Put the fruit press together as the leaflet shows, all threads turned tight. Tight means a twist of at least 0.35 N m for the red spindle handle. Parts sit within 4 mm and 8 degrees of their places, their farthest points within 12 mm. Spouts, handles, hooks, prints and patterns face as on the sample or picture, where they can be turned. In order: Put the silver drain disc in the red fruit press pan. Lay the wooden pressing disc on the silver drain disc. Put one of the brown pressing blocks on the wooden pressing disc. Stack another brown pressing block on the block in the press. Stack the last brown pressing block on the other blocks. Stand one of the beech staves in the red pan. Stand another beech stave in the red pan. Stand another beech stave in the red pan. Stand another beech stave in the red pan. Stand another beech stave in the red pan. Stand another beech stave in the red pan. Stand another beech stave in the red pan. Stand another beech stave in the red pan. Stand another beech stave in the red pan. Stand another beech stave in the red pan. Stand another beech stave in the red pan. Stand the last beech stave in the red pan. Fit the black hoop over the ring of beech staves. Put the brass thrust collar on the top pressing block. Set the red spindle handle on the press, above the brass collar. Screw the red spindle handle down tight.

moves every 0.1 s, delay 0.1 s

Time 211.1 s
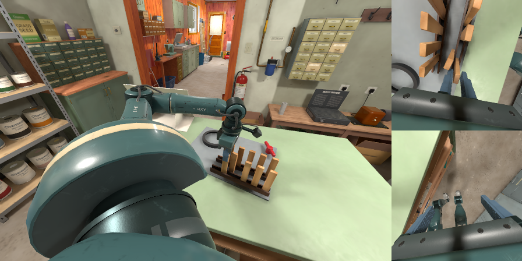C536 R597583232500600500547500412110e596507159 L531609352501600499451500413019e455550356 E563535

hold
hold
L500499500500500500481
hold
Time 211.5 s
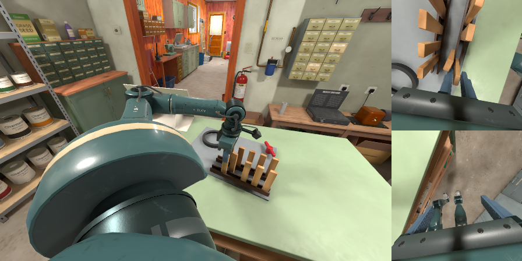C536 R597583232500600500547500412110e596507159 L531610352501600499452500412019e455550356 E563535

L500500500
hold
hold
hold
L500495500
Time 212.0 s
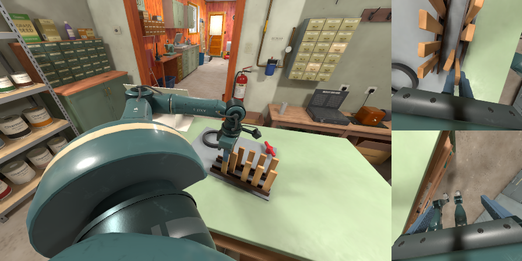C536 R597583232500600500547500412110e596507159 L531610352501600499452500412011e455550356 E563535

L499487500
L499477501
L496471503500499500500
L485471510500496500500
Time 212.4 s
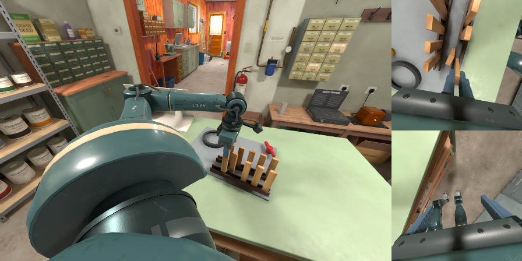C536 R597583232500600500547500412110e596507159 L531602352501600499452500412011e455549356 E563535

L472476519500492500500
L460481527500489500500
L452485533500487500500e459483480
L449487535500486501500e461486477
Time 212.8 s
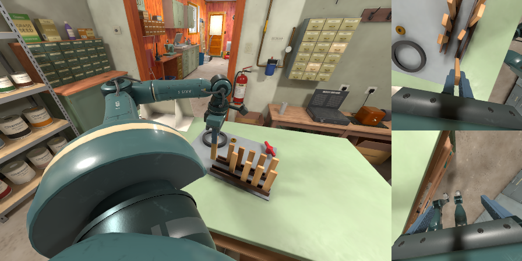C536 R597583232500600500547500412110e596507159 L517592362501600500464500407011e444543352 E563535

L449487536500485501500e468488478
L449487535500486501500e473490479
L449488535501486500500e477492480
L448491535501485500500
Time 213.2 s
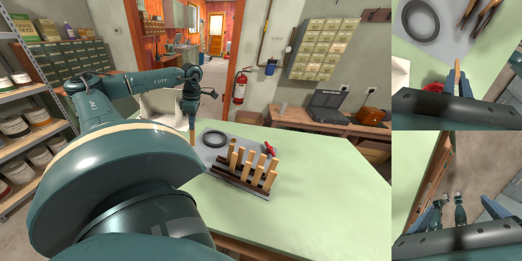C536 R597583232500600500547500412110e596507159 L494586378501600500486500401010e429537342 E563535

L448494535500486501500
L448499536500486501500
L448504536501486501500
L448506535501486500500e498502499
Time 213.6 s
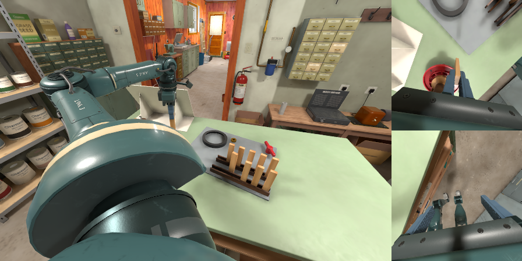C536 R597583232500600500547500412110e595507159 L470584394501600500508500400010e423534336 E563535

L448506536501486500500
L448507536500486501500
L449508535500486501500
L452508530501487501500
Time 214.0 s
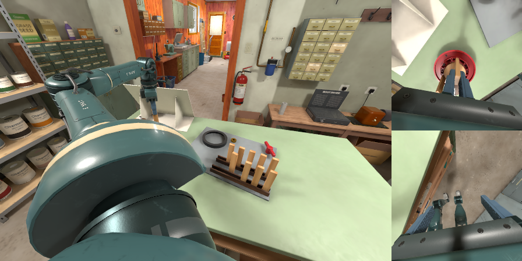C536 R597583232500600500547500412110e596507159 L447588409501600500530500404010e424535337 E563535

L455509522501489501500
L466511508501493501500
L477513497501496501500
L487510494
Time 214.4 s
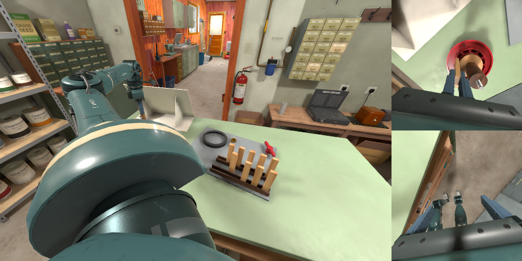C536 R597583232500600500547500412110e596507159 L429592416500600501543501410010e428536341 E563535

L495507495
hold
hold
L500500500
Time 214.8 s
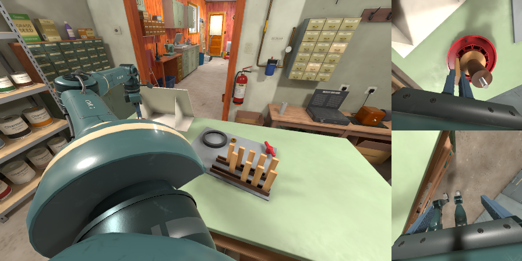C536 R597583232500600500547500412110e596507159 L426595415500600501544501410010e425536339 E563535

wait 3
L500502500e500504502
L500504500
L501506500
L501508500
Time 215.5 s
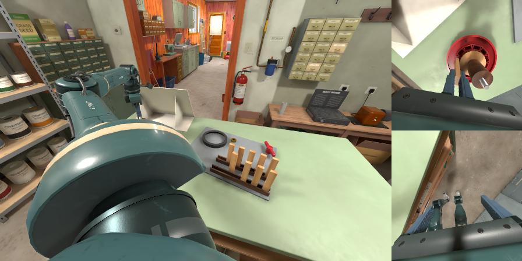C536 R597583232500600500547500412110e596507159 L426595415500600501544501410010e425537339 E563535

L500509500
L500510500
L500510500
L500509500
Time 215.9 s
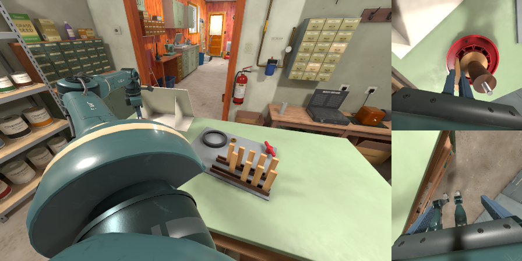C536 R597583232500600500547500412110e595507159 L426599415500600501544501410010e425538339 E563535

L500507500
L500504500
L500502500
hold
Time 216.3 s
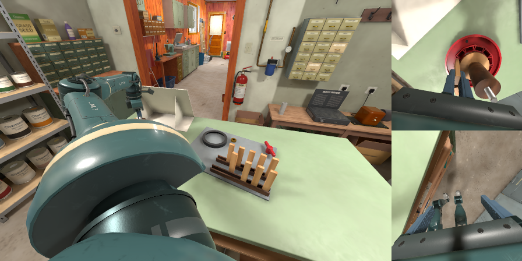C536 R597583232500600500547500412110e596507159 L426603415500600501544501410010e426538339 E563535

hold
L500500500500500500512
hold
hold
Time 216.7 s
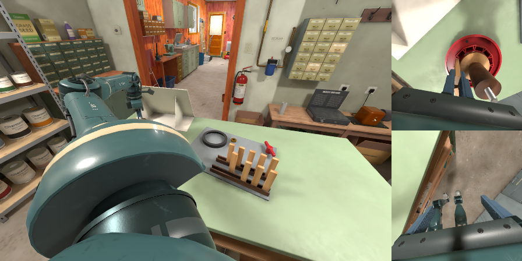C536 R597583232500600500547500412110e596507159 L426603415500600501544501410014e426538339 E563535

hold
hold
hold
hold
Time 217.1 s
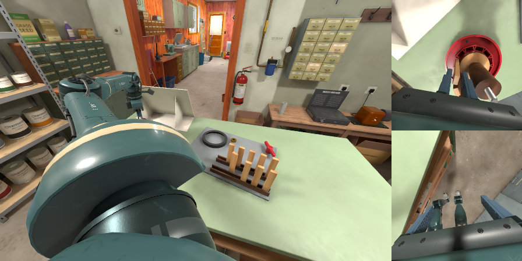C536 R597583232500600500547500412110e596507159 L426603415500600501544501410022e426538339 E563535

hold
L500494500
L501487500
L506479497499502500500
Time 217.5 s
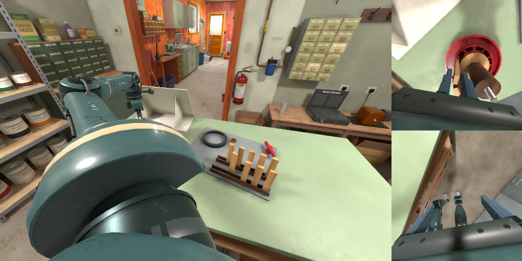C536 R597583232500600500547500412110e596507159 L426602415500600501544501410022e425538339 E563535

L515474494499504500500
L530475488500508500500e491495490
L543480482500511500508
L552489478500513500500
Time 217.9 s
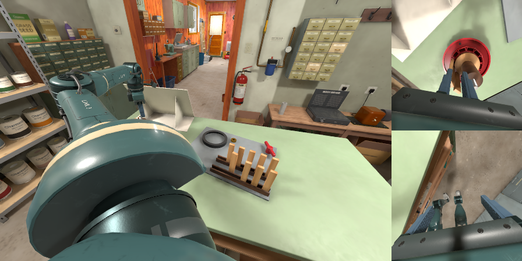C536 R597583232500600500547500412110e596507159 L434592412500600501537501407022e423536337 E563535

L557498476499514500500
L559503475499515499500
L559505475499515499500
L560506475500515499500e509505510
